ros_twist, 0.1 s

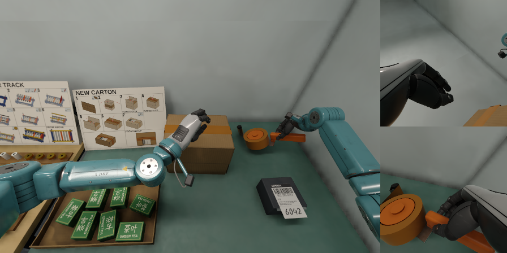R 615 -402 124, 3 30 -95, 89 -44 -11, 17, tips 14 28 124, 22 60 125, 4 58 123. L 506 -48 294, 71 -52 -47, -38 28 -88, 6, tips 15 -36 125, 21 -57 126, 4 -57 125. Base. Head 0 44. Camera 141 0 634, 72 0 -69, 0 -100 0

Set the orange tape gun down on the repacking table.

right_twist: {linear: {x: 0.013, y: 0.006, z: -0.105}, angular: {x: 0.48, y: -0.35, z: -0.02}}
right_gripper: {position: 0.002}
right_thumb: {thumb_x: 0.000, thumb_y: 0.000, thumb_z: 0.000}
right_index: {index_x: 0.000, index_y: 0.000, index_z: 0.000}
right_middle: {middle_x: 0.000, middle_y: 0.000, middle_z: 0.000}
left_twist: {linear: {x: 0.000, y: 0.000, z: 0.000}, angular: {x: 0.00, y: 0.00, z: 0.00}}
left_gripper: {position: 0.006}
left_thumb: {thumb_x: 0.000, thumb_y: 0.000, thumb_z: 0.000}
left_index: {index_x: 0.000, index_y: 0.000, index_z: 0.000}
left_middle: {middle_x: 0.000, middle_y: 0.000, middle_z: 0.000}
cmd_vel: {linear: {x: 0.000, y: 0.000}, angular: {z: 0.00}}
head: {pan: 0.00, tilt: 0.00}
